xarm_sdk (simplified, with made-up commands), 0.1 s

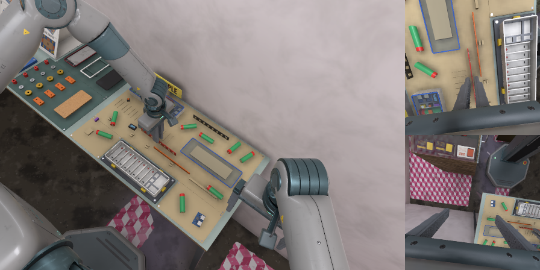R 419 -433 303, 0 0 -100, 0 100 0, 128. L 565 12 42, 0 0 -100, -100 1 0, 12. Base. Camera 174 -385 949, 47 25 -84, 60 -80 9
right.set_servo_cartesian([419.4, -432.8, 302.7, 179.9, -0.1, 180.0])
right.set_gripper_position(850)
left.set_servo_cartesian([565.0, 11.9, 42.1, 179.8, 0.1, -90.3])
left.set_gripper_position(78)
base.move(0.0, 0.0, 0.0)

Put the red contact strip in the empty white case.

right.set_servo_cartesian([419.6, -433.1, 302.9, 179.9, -0.1, 180.0])
left.set_servo_cartesian([565.2, 12.2, 38.2, 179.8, 0.1, -90.3])
base.move(0.0, -0.1, 0.0)
